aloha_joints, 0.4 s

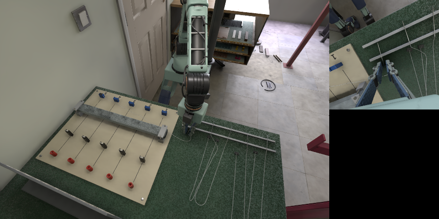R joints -20 24 -1 99 1 57 27, 492 158 23, 0 0 -100, 15 99 0, 15. Torso joints 236. Base. Camera 873 201 644, -58 -23 -78, -35 94 -2
[-0.349, 0.418, -0.025, 1.731, 0.011, 0.994, 0.475, 0.11, 0.236, 0.000, 0.000, 0.000]

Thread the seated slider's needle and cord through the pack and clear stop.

[-0.349, 0.418, -0.025, 1.732, 0.011, 0.994, 0.475, 0.01, 0.236, 0.000, 0.000, 0.000]
